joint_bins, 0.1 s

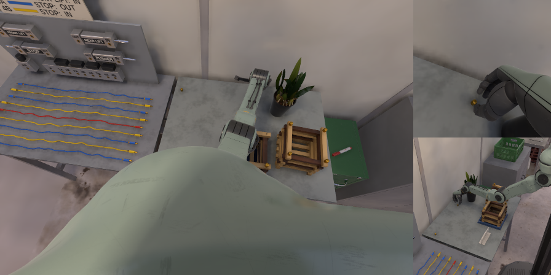R joints 32 40 45 -5 -48 9, 714 -398 46, 0 0 -100, 77 -63 0, 27, tips 19 33 149, 31 80 150, 8 79 149, -14 49 80. Torso joints 779. Base. Camera 90 -12 878, 43 -8 -90, -19 -98 0

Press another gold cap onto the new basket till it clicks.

128 129 121 127 134 129 42 128 129 128 128 127 128 128 128 128 128 128 128 128 128 128 128
